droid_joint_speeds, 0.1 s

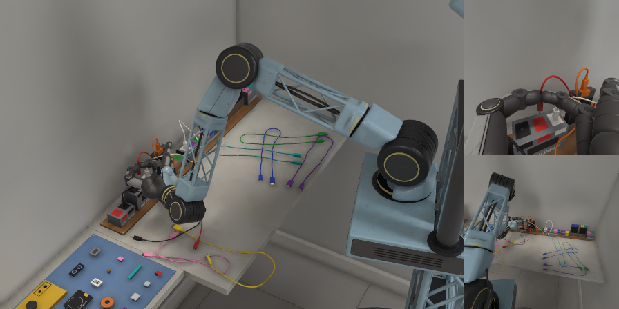R joints 10 67 23 105 34 -93 68, 877 -68 973, 80 -60 -2, -60 -80 -1, 0, tips 0 -13 158, 30 117 163, 0 8 160, -30 118 162. Torso joints 592. Base. Camera 116 1435 2290, 22 -76 -61, -96 -27 -2

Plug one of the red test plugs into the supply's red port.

[0.00, 0.00, 0.01, 0.01, 0.02, 0.04, -0.02, 1.00, 0.000, 0.000, 0.000, 0.000, 0.000, 0.000, 0.000, 0.000, 0.000, 0.000, 0.000, 0.000, -0.001, 0.000, 0.000, 0.00]
